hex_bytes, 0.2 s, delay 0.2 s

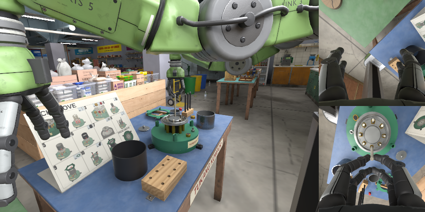R 80 183 834, -1 100 0, -99 -1 12, 4, tips 18 -9 146, 18 11 146, -18 6 145, -18 -5 145. L -195 126 203, 0 100 0, -15 0 99, 126, tips 18 74 147, 18 -74 147, -18 -74 147, -18 74 147. Base. Camera 1186, -1 28 96, 100 4 0

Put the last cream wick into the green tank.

8027FE9D2800800800FFF800800800800800800800800800800800800800800800800800800000800800800800800800800800800800800800800800800
